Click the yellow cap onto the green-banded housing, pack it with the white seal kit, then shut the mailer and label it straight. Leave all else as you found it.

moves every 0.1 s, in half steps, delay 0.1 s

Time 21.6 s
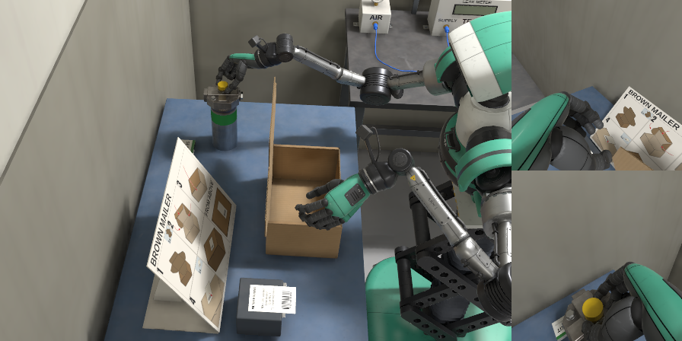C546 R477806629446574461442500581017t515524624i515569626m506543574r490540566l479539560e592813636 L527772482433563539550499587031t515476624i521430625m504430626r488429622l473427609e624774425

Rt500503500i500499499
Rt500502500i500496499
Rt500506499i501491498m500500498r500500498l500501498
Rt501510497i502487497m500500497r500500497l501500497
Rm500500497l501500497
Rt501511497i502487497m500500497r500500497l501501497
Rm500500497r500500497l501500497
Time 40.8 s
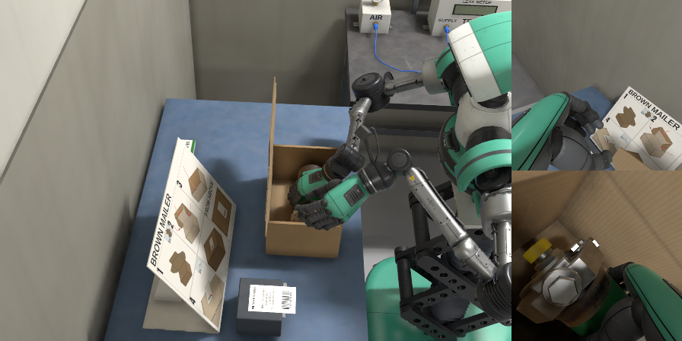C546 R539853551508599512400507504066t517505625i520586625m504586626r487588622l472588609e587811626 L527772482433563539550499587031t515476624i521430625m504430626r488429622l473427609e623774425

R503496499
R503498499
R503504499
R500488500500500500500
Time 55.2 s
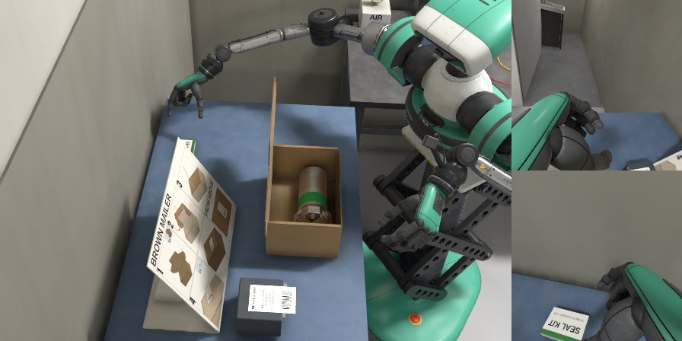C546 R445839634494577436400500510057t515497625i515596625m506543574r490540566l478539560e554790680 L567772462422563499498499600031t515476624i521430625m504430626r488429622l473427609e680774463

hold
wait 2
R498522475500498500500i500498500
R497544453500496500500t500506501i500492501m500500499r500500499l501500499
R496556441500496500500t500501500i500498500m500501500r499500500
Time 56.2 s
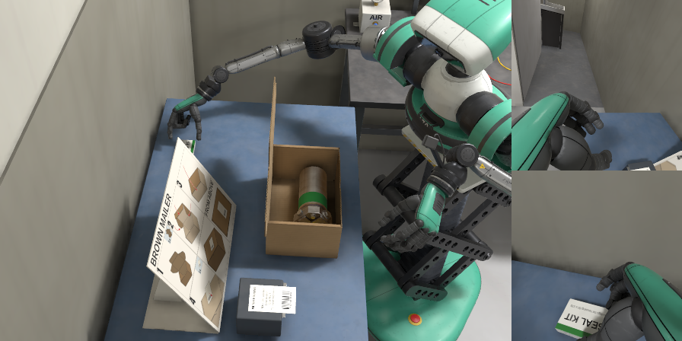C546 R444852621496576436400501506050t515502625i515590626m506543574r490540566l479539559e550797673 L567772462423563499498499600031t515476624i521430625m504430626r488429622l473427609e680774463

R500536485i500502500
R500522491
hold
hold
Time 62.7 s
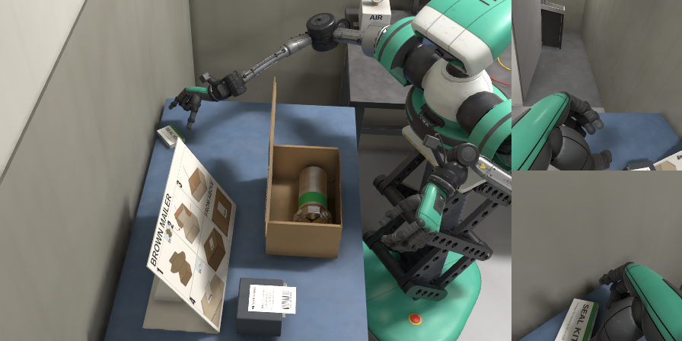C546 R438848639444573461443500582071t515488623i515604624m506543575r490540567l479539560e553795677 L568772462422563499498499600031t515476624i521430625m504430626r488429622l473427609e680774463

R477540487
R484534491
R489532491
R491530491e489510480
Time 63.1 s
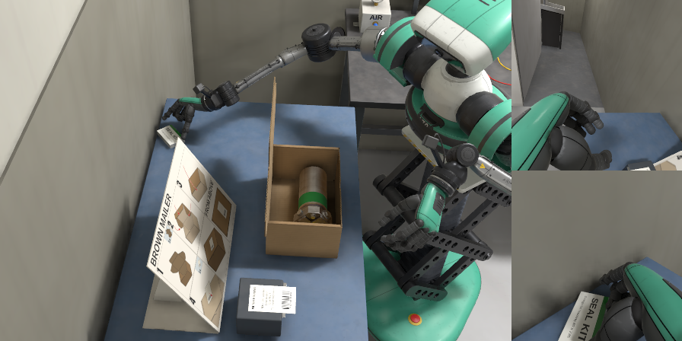C546 R434855637445573460442500581071t515488623i515604624m506543575r490540567l479539560e550799672 L568772462422563499498499600031t515476624i521430625m504430626r488429622l473427609e680774463

R494520495
hold
hold
R502498501500498500500
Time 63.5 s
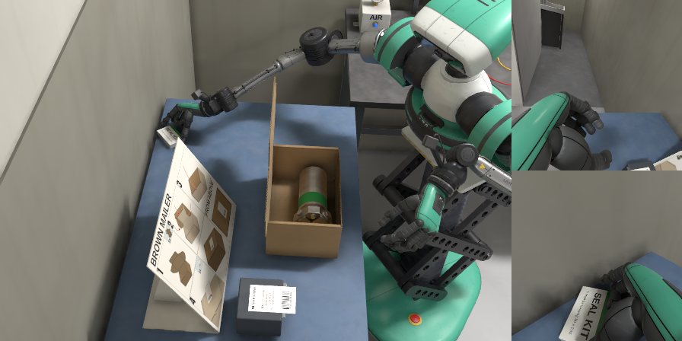C546 R433858636444573460442500581071t515488623i515604624m506543575r490540567l479539560e549800669 L567772462422563499498499600031t515476624i521430625m504430626r488429622l473427609e679774463

hold
hold
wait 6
R500502500
R500506500
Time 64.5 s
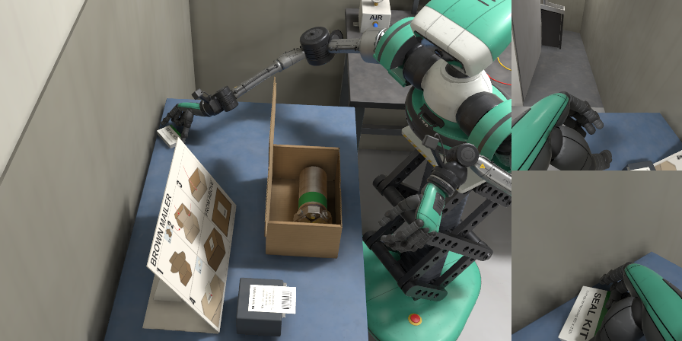C546 R433858636445573460441500581071t515488623i515604624m506543575r490540567l479539560e549800669 L568772462422563499498499600031t515476624i521430625m504430626r488429622l473427609e679774463

R500510500
R500512500
R500512500
R500512500
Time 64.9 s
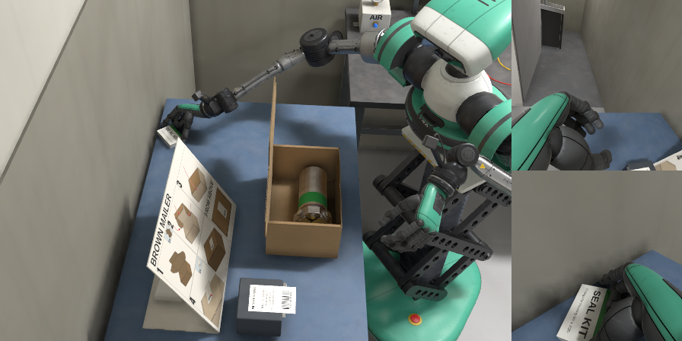C546 R433860636445573460441500581071t515488623i515604624m506543575r490540567l479539560e549801669 L568772462422563499498499600031t515476624i521430625m504430626r488429622l473427609e679774463

R500510500
R500500500i500502499
Ri500503499
hold
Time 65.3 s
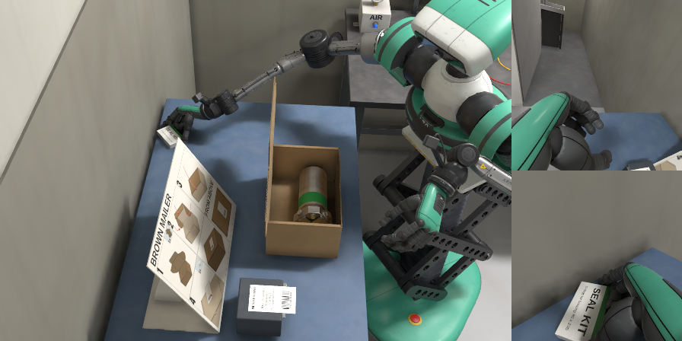C546 R433861636445573460441500581071t515487623i516603624m506543575r490540567l479539560e549802668 L568772462422563499498499600031t515476624i521430625m504430626r488429622l473427609e679774463

hold
hold
Ri499501499
Rt500503501i500499500
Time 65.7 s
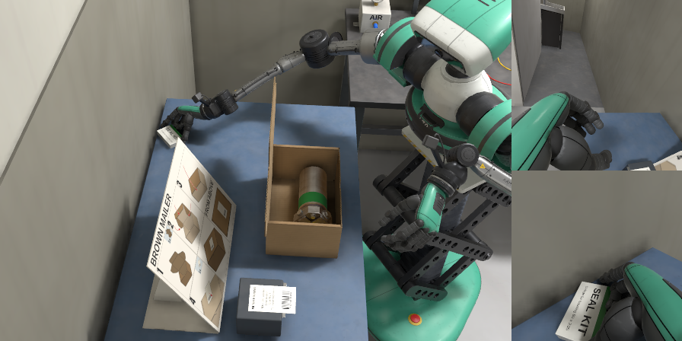C546 R433862636445573460441500581072t515487623i516606624m506543575r490540567l479539560e549802668 L568772462422563499498499600031t515476624i521430625m504430626r488429622l473427609e679774463

Rt500510502i500495502
Ri500495501
Ri499495501
Rt498505500i499495500
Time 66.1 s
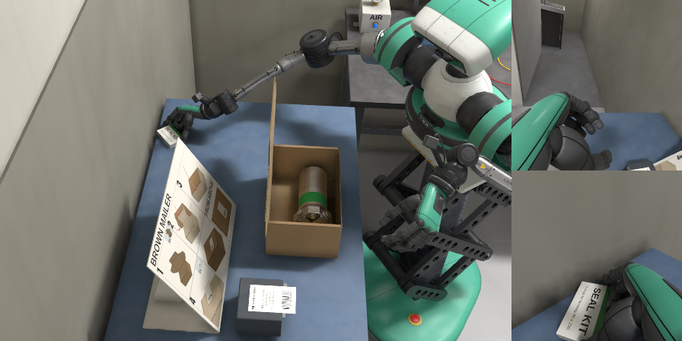C546 R433861636445573460441500581062t517495625i516601625m506543575r490540567l479539560e549802668 L568772462422563499498499600031t515476624i521430625m504430626r488429622l473427609e679774463

Rt498504500i499494500
Rt498504500i499494500
Rt499505500i500493500
Rt499505500i499493500
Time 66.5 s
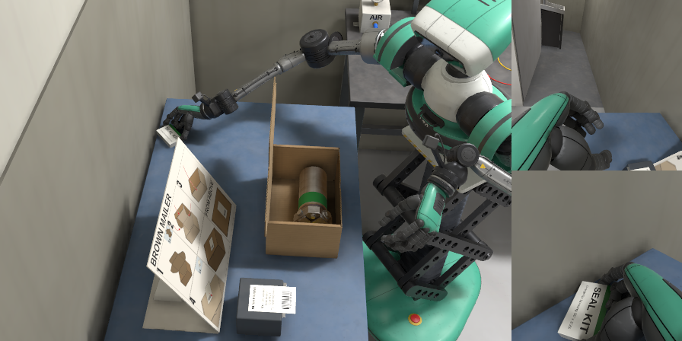C546 R433861636445573460441500581057t516498624i516596625m506543575r490540567l479539560e549802668 L568772462422563499498499600031t515476624i521430625m504430626r488429622l473427609e679774463

Ri500494501m500500499r500500499l500500499
Rt499511501i500488502m500500497r500500497l500500498
Rt499518501i500481501l501500497
Rt500519501i500480501m500500497r500500497
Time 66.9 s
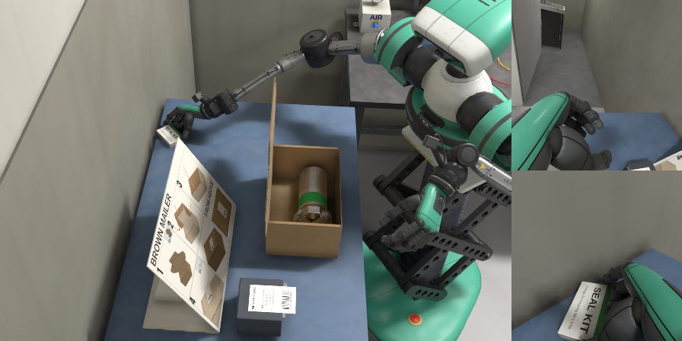C546 R433861636445573460441500581054t516499624i516594625m506543572r490540564l479539558e549802668 L568772462422563499498499600031t515476624i521430625m504430626r488429622l473427609e679774463

Rt500520500i500480500m500500497r500500497l501501497
Rm500500497r500500497
Rm500500497r500500497l500500498
Rm500500497r500500497l500500498
hold
Rm500500497r500501497l500501498
hold
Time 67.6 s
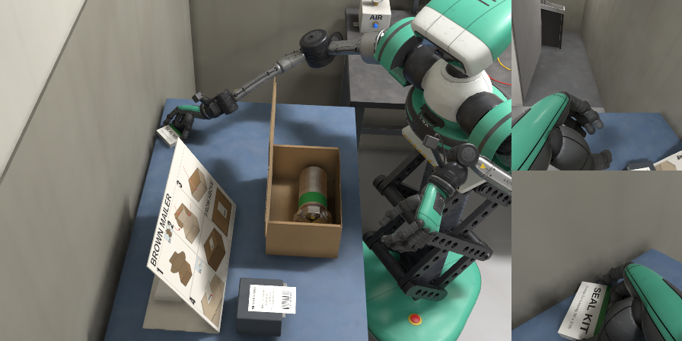C546 R433861636445573460441500581053t516500624i516594625m506544567r490540559l479540554e549802668 L568772462422563499498499600031t515476624i521430625m504430626r488429622l473427609e679774463

R512490499m500500497l500501498
R528472497
R535458501500494500500m500501498r500501499
R535460505503480497500
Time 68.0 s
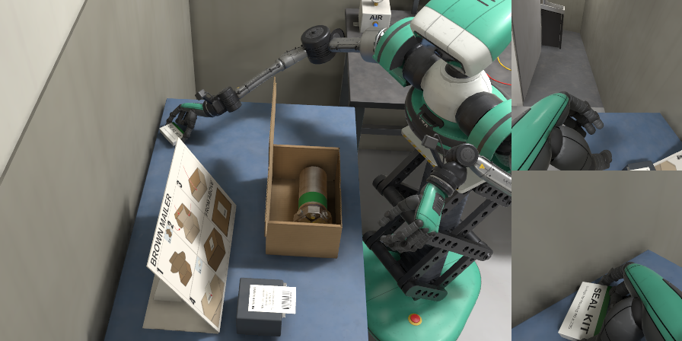C546 R437857636445573460441500581053t516500624i515593625m506544564r490541557l478541552e550800671 L567772462422563499498499600031t515476624i521430625m504430626r488429622l473427609e679774463

R531464510504470495500
R530468511504464495500r499501499l500501499
R530472511502462495500
R532472512502464496500
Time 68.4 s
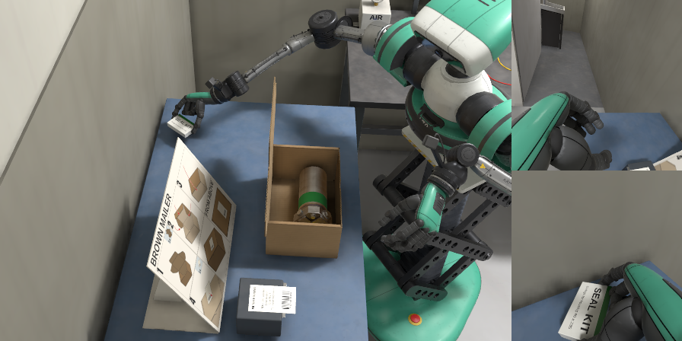C546 R444850637456576452425499566054t516500624i515593625m506545563r490542556l478542551e555792681 L568772462422563499498499600031t515476624i521430625m504430626r488429622l473427609e679774463

R532470512500466500500
R534470513499470502500
R535470514497472501500
R536470512497472503500
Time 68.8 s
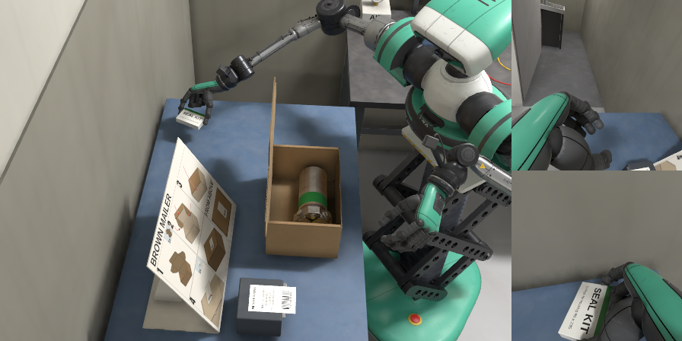C546 R452844640470576442411499545054t516500624i515593625m506545563r490542556l478542551e563783690 L568772462422563499498499600031t515476624i521430625m504430626r488429622l473427609e679774463

R534472511497474503500
R537474510498474504500
R538472509499472502500
R541472508502472501500
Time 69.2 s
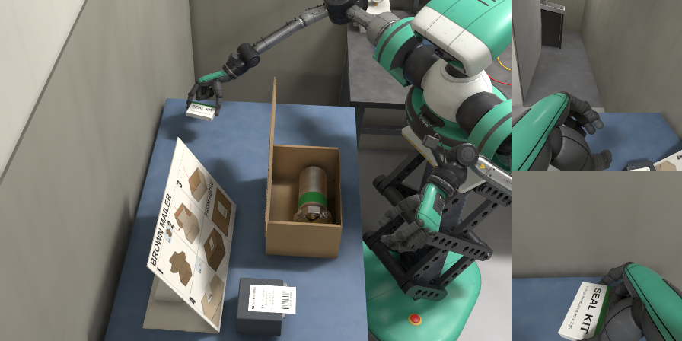C546 R460838642481575437404498527054t516500624i515593625m506545563r490542556l478542551e569776694 L568772462422563499498499600031t515476624i521430625m504430626r488429622l473427609e679774463

R544472505503470499500
R548472500505468498500
R550472496508466497500
R554474492513464495500
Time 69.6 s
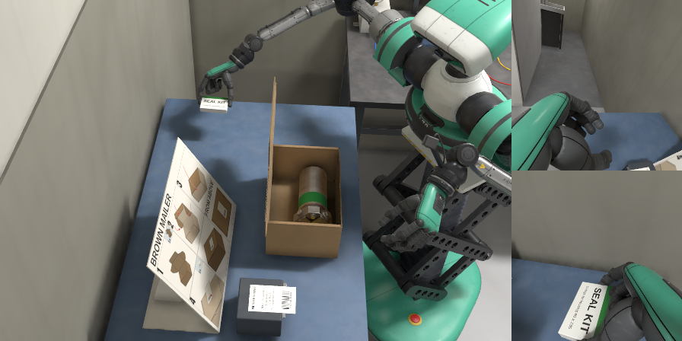C546 R469833643493577437400498508054t516500624i515593625m506545563r490542556l478542551e573772697 L568772462422563499498499600031t515476624i521430625m504430626r488429622l473427609e679774463

R555476490518464495500
R559476487520464494500
R566476486520464494500
R571474484518464495500
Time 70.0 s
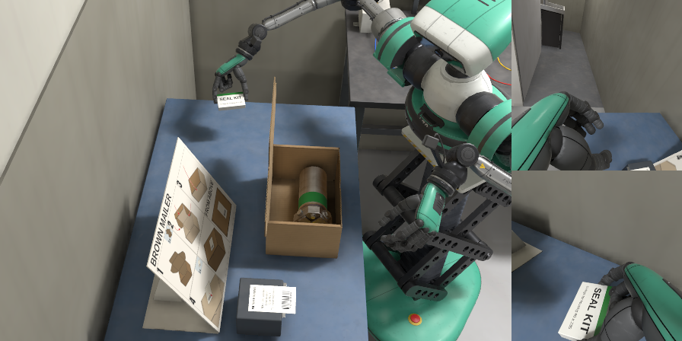C546 R482828641511585448402502482054t516500624i515593625m506545563r490542556l478542551e578769698 L568772462422563499498499600031t515476624i521430625m504430626r488429622l473427609e679774463

R577472487514464498500e533488511
R582468489511462501500t499519501r500501500e541486512
R585464493507462503500
R588460496502462505500
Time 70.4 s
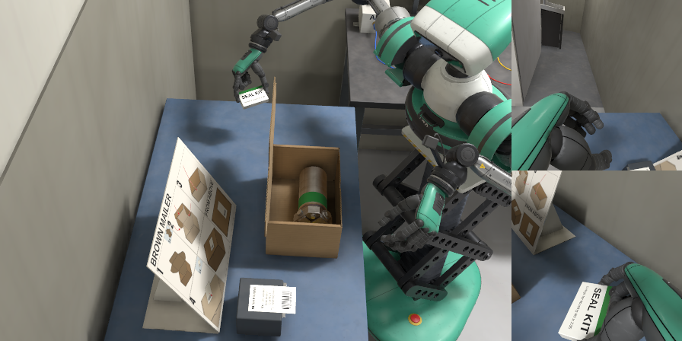C546 R499822639522589461410504457054t515500624i515593625m506545563r490543556l478542551e585765701 L567772462422563499498499600031t515476624i521430625m504430626r488429622l473427609e679774463

R588458496499460506500
R586456495499460506500
R581456491502460505500
R577458487503460503500t501520500
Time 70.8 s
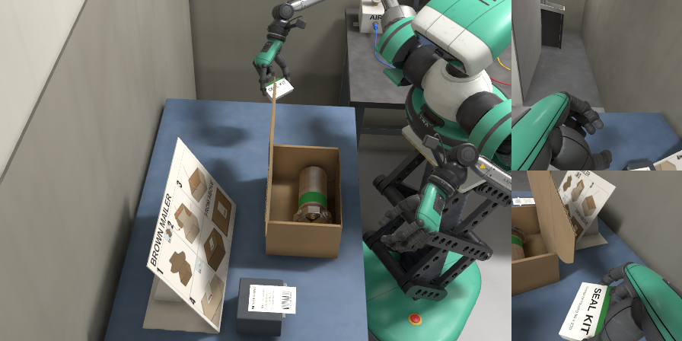C546 R518813638527591469425500434054t514500624i515593625m506545563r490543556l478542551e597761703 L568772462422563499498499600031t515476624i521430625m504430626r488429622l473427609e680774463

R568462476504460502500
R561466468506462501500
R551472460509462500500
R546476453511462501500
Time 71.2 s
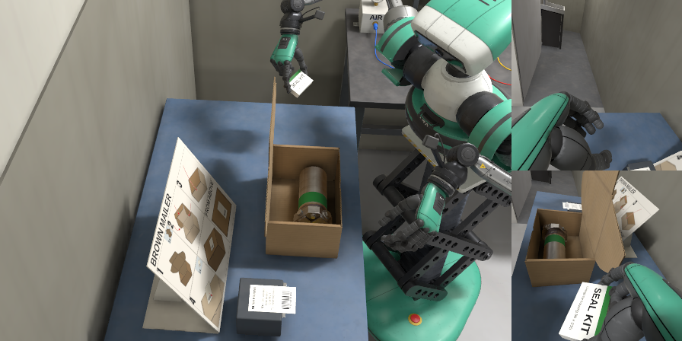C546 R533805632532593483449502414054t514500624i515593625m506545563r490543556l478542551e601761703 L568772462422563499498499600031t515476624i521430625m504430626r488429622l473427609e680774463

R537482444513462501500
R527488431514462502500
R518494418515464500500
R511500408515464500500t502520501
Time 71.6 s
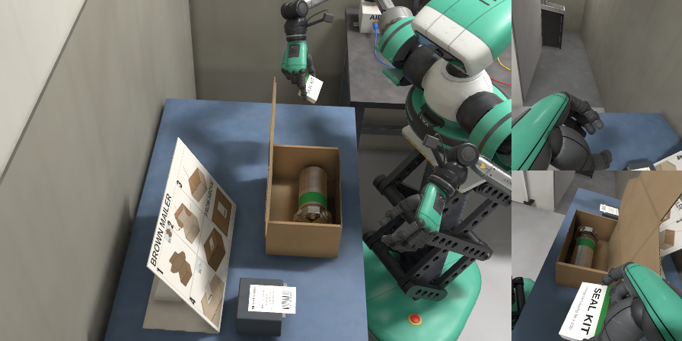C546 R539802621533594500471510405054t514500624i515593625m506545563r490543556l478542551e591763702 L568772462422563499498499600031t515476624i521430625m504430626r488429622l473427609e680774463

R504508401514468504500
R495514395511472509500
R490520392507476514500
R487526395502482521500
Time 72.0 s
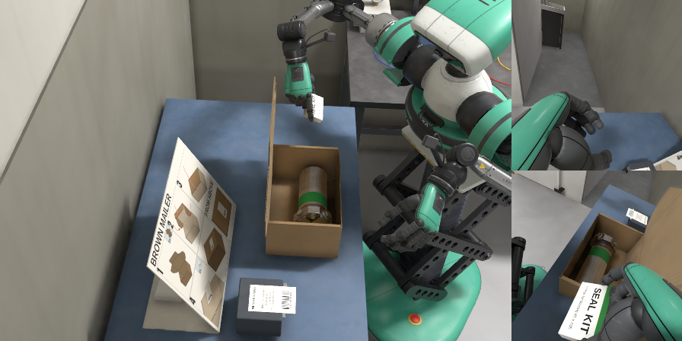C546 R539805600527595516493518402054t515500625i515593625m506545563r490543556l478542551e564775691 L567772462423563499498499600031t515476624i521430625m504430626r488429622l473427609e679774463

R484532405496490529500
R479536416490498535500
R476540427486502535500
R472542437482506536500
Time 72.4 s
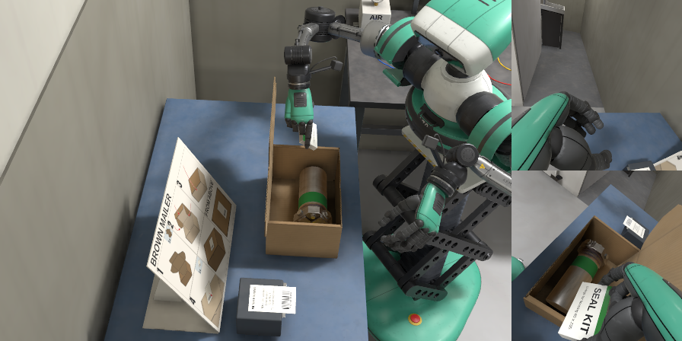C546 R534812580506599514495514401054t516500625i515593625m506545563r490543556l478542551e549785676 L568772462422563499498499600031t515476624i521430625m504430626r488429622l473427609e679774463

R465544438482506536500e492514488
R460548433484502535500
R469538448488498527500
R484518477
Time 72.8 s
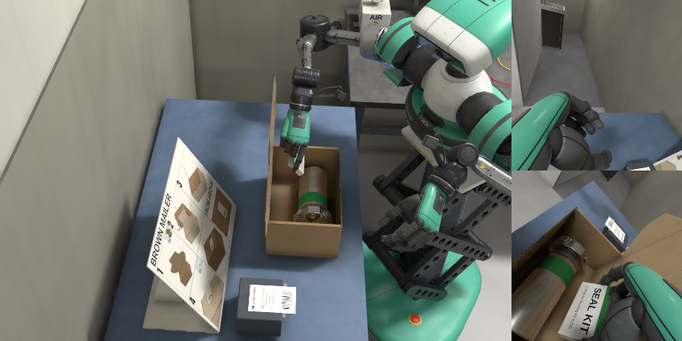C546 R526821566483599503491502400054t516500625i515593625m506545563r490543556l478542551e546789671 L568772462422563499498499600031t515476624i521430625m504430626r488429622l473427609e679775463

hold
hold
hold
R500500500
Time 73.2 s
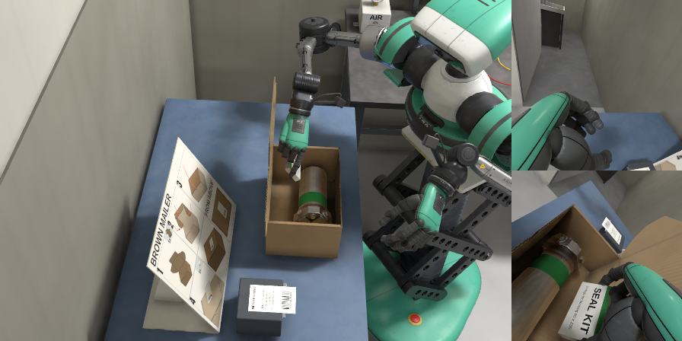C546 R525822565480598501492499400054t516500625i515593625m506545563r490543556l478542551e546790670 L568772462422563499498499600031t515476624i521430625m504430626r488429622l473427609e679774463

hold
R500502500
hold
hold
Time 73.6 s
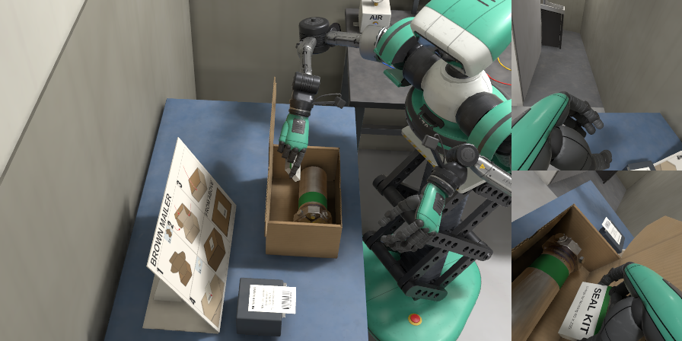C546 R525823564480598501492499400054t516500625i515593625m506545563r490543556l478542551e546790670 L568772462422563499498499600031t515476624i521430625m504430626r488429622l473427609e679774463

hold
R492528488
R486556478502498501500
R486572478
R491572485
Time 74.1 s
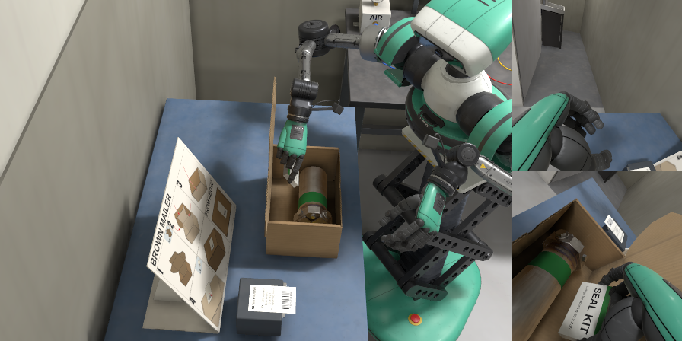C546 R523830562480598502493500400054t516500625i515593625m506545563r490543556l478542551e545795667 L568772462422563499498499600031t515476624i521430625m504430626r488429622l473427609e679774463

R496574494
R500574500
R502570501
R500564500
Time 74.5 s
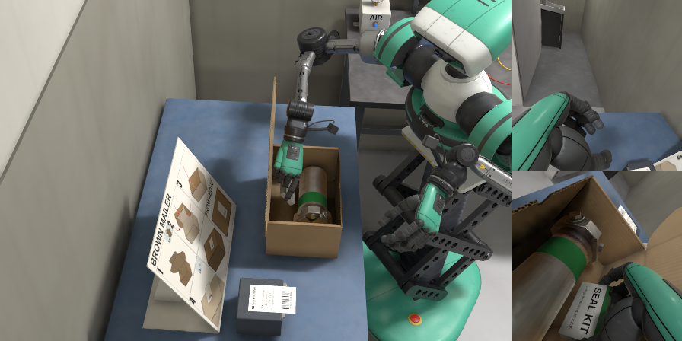C546 R522846560479598502493501400054t516500625i515593625m506545563r490543556l478542551e547800666 L568772462422563499498499600031t515476624i521430625m504430626r488429622l473427609e679774463

R498548499
R497532501
R497524501
R499528502t501515501i501486501
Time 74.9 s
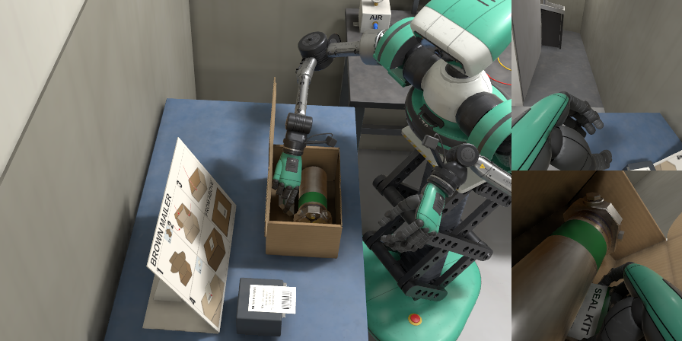C546 R521855560479598502493500400054t515500625i514593625m506545563r490543556l478542551e548802666 L568772462422563499498499600031t515476624i521430625m504430626r488429622l473427609e679774463

R497522501t501505501i501495501
Rt500499500i500501500
Rt500499500i500501500
Rt500499500i500501500
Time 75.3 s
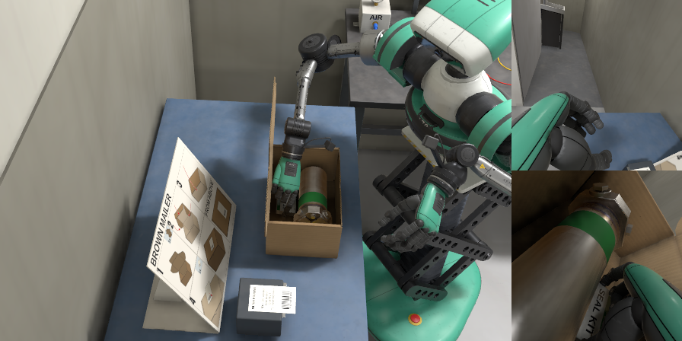C546 R521859560479598502493500400056t515498625i515594625m506545563r490543556l478542551e548804666 L567772462422563499498499600031t515476624i521430625m504430626r488429622l473427609e679774463

Rt500498500i500502500
Rt500495500i500506500m500500502r500499501l500499501
Rt500491499i500509499m500499506r500499502l501497503
Rt500494499r500498506l501497505
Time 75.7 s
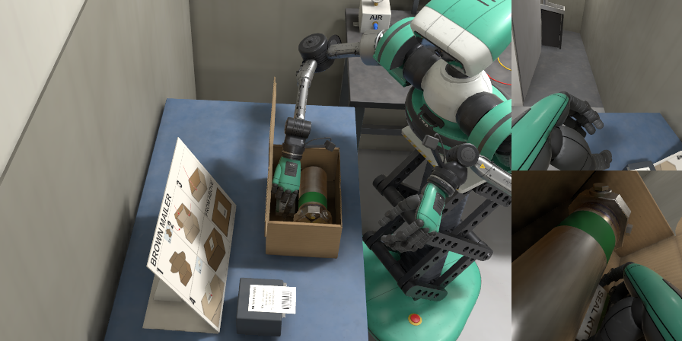C546 R521859560479598502493500400064t515493625i515601625m506544564r490542556l478542551e548804666 L568772462422563499498499600031t515476624i521430625m504430626r488429622l473427609e679774463

Rm500500506r500499504l501498506
Rm500500506
Rr500498503l500500503
R502496501m500500503r500498503
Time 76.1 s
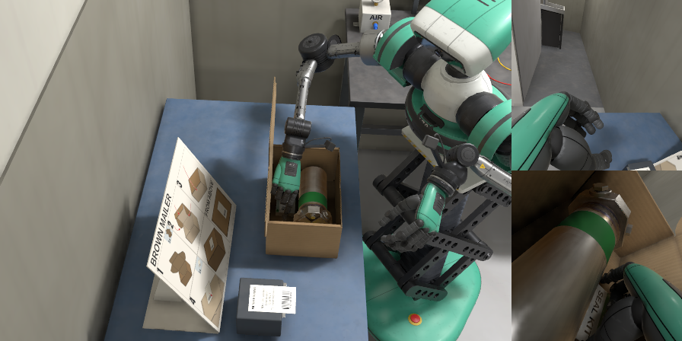C546 R521859560479598502493500400070t515489623i515605624m506544572r490541561l478539557e548804666 L568772462422563499498499600031t515476624i521430625m504430626r488429622l473427609e679774463

R502476501r500499503l501500502
R503454499
R504440500r500501501
R506434501r500501501e490472502
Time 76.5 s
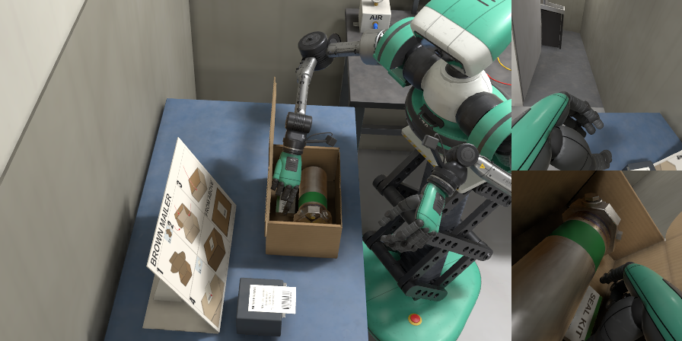C546 R521852560479598502493500400070t515489623i515605624m506544574r490539565l479539559e548802666 L568772462422563499498499600031t515476624i521430625m504430626r488429622l473427609e679774463

R504420500r500501501
R507408499
R512408503500502500500r500500501
R521412507500506500500
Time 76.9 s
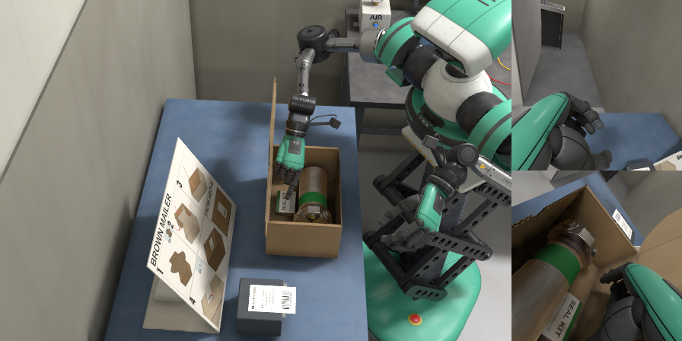C546 R523835560479598501493500400070t515489623i515605624m506544574r490540566l479539559e546796666 L568772462422563499498499600031t515476624i521430625m504430626r488429622l473427609e679774463

R535422514500516500500
R547430517501528498500
R556436521503534499500
R556442521502532501500
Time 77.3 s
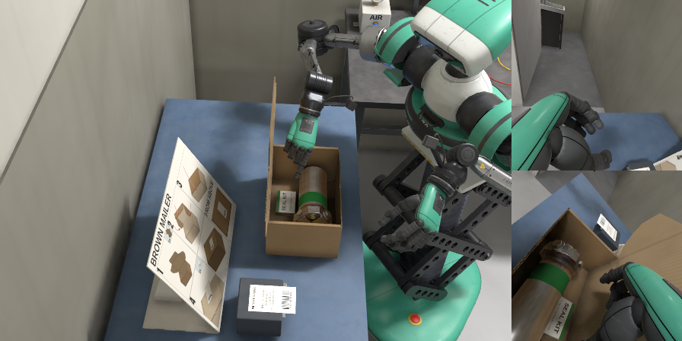C546 R531818564480598504478500402070t515489623i515605624m506544574r490540566l479539560e545791668 L568772462422563499498499600031t515476624i521430625m504430626r488429622l473427609e679774463

R535466514500520500500
R511488505501508498500
hold
hold
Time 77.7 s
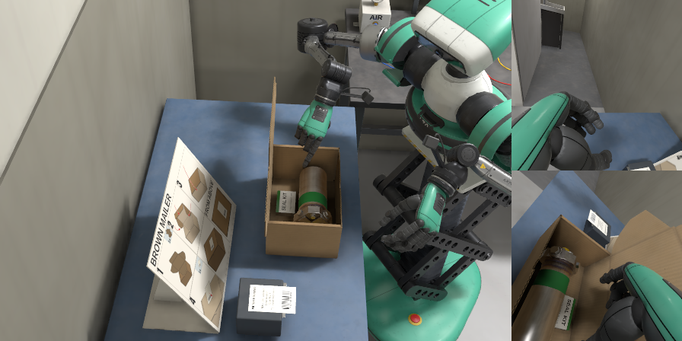C546 R537812566480598507466500406070t515489623i515605624m506544574r490540566l479539560e544789667 L568772462422563499498499600031t515476624i521430625m504430626r488429622l473427609e679774463

Ri500499500
Ri501500500m500500504r500500501
Rt500499500i503500500m499503521r500498512l500499504
Ri505501500m498525542r498512541l500501526
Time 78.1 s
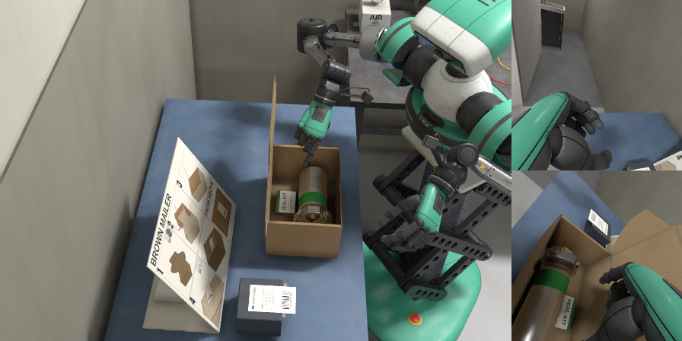C546 R537812566481598507466500406070t515489623i516605624m506543581r490539569l479538560e544789667 L568772462422563499498499600031t515476624i521430625m504430626r488429622l473427609e679774463

Ri505501500m498548544r495539553l497524546
Rm499557528r497565540l492558539
Rm500534509r500548517l493563516
Rm500519500r502526500
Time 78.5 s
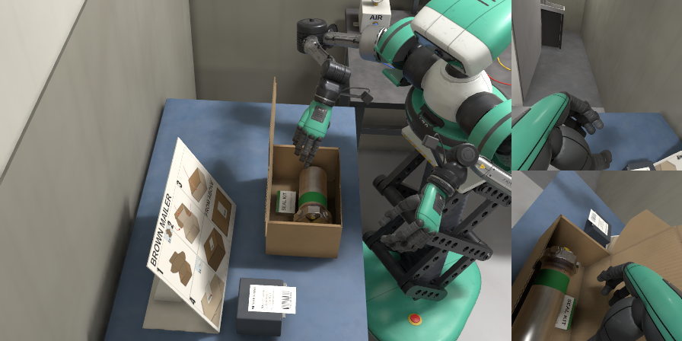C546 R537812566481598507466500406096t515488623i521606624m504599626r487595624l472588608e543789666 L568772462422563499498499600031t515476624i521430625m504430626r488429622l473427609e679774463

Rr501512498l500516494
hold
Rm500502500l500502499
hold
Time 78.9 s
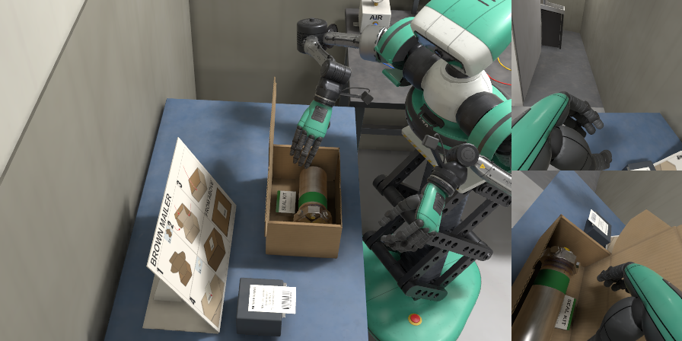C546 R537812566481598507466500406096t515488623i521606624m504606625r488607622l472604602e544789666 L568772462422563499498499600031t515476624i521430625m504430626r488429622l473427609e679774463

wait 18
B498504495
B495510486
B492517476
B489524468
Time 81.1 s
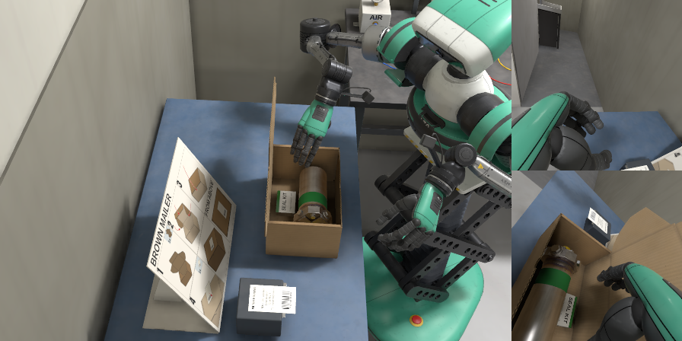C546 R538813567481598508463500407096t515488623i521606624m504606625r488607622l472604602e547789667 L566772463423563501500499600031t515476624i521430625m504430626r488429622l473427609e679774461

B486531459
B484536452
B482540446
B481544442
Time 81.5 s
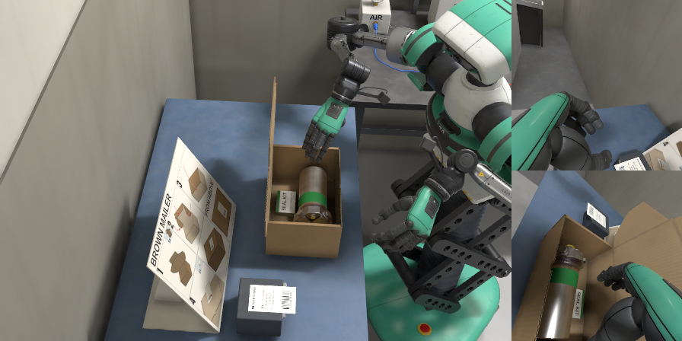C546 R549812571482598510452500412096t515488623i521606624m504606625r488607622l472604602e567789669 L563772463423563511513499599031t515476624i521430625m504430626r488429622l473427609e674774449

B481546439
B481546439
B480545440
B481543443
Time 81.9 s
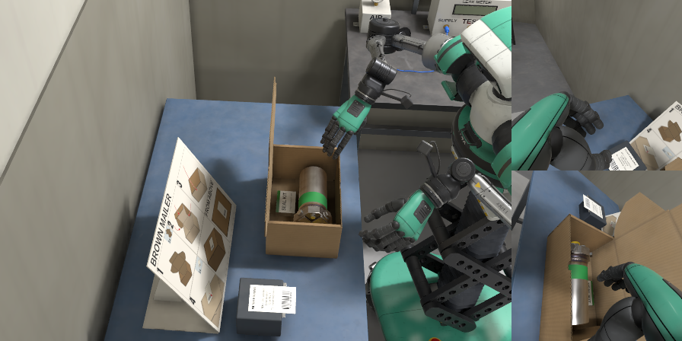C546 R563812573484598513437500422096t515488623i521606624m504606625r488607622l472604602e598789667 L558772465426563524530499595031t515476624i521430625m504430626r488429622l473427609e665774431

B483539447
B485535453
B486530460
B489523468
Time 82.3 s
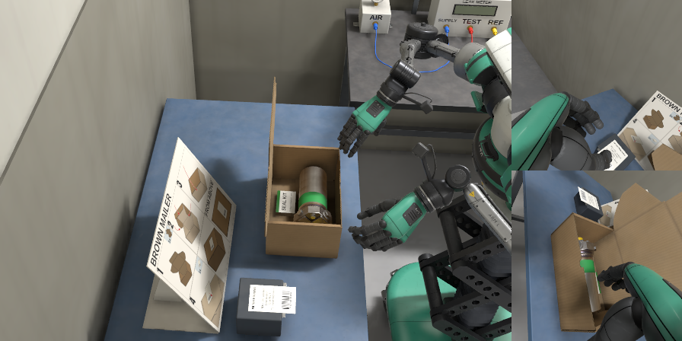C546 R576812573486598516425500434096t515488623i521606624m504606625r488607622l472604602e629789659 L553772467431563536546499589031t515476624i521430625m504430626r488429622l473427609e652774415

B492516478
B496509488
hold
hold
